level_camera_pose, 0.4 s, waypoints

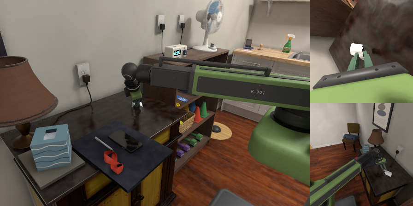R -78 457 912, 6 84 54, 37 49 -79, 18. Camera 1358, 2 45 89, 100 -4 0
R481614478506584554537549421018

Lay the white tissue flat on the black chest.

R474613474506582557537551422024
